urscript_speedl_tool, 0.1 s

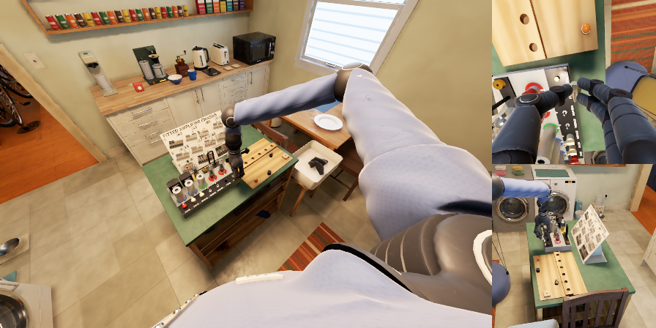R -51 736 565, 0 100 0, 47 0 -88, 6, tips 0 -14 176, 15 14 178, -15 14 178. Base. Head -17 49. Camera 1717, 1 76 65, 100 -1 0

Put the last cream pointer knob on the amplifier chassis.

speedl(in_tool([-0.160, 0.027, -0.015, -0.01, 0.02, 1.36]), a=5)
rq_move(255)
set_thumb([0.000, 0.000, 0.000])
set_index([0.000, 0.000, 0.000])
set_middle([0.000, 0.000, 0.000])
set_base([0.000, 0.000, 0.00])
set_head([0.00, 0.00])
